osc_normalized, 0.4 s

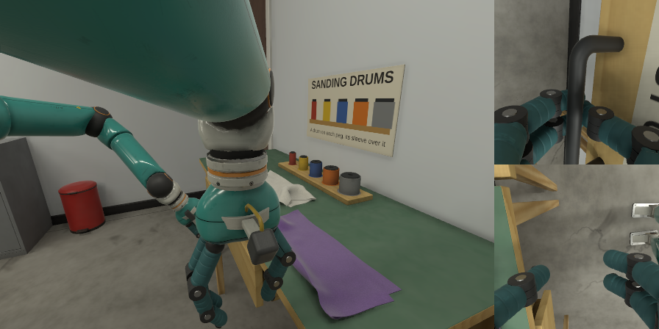R 509 -143 932, -2 -1 -100, -100 0 2, 46, tips 0 -32 145, 12 31 147, -12 31 147. L 550 318 739, 59 1 -81, 81 0 59, 0, tips 0 5 143, 12 -1 144, -12 0 145. Base. Camera 449 -355 1160, 31 91 -28, 94 -33 -5

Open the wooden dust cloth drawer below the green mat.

[0.000, 0.000, 0.000, 0.000, 0.000, 0.000, 0.27, 0.000, 0.000, 0.000, 0.000, 0.000, 0.000, 0.000, 0.000, 0.000, -0.178, -0.002, -0.007, 0.001, 0.021, 0.000, 1.00, 0.000, 0.000, 0.000, 0.000, 0.000, 0.000, 0.000, 0.000, 0.000, 0.000, 0.000, 0.000]
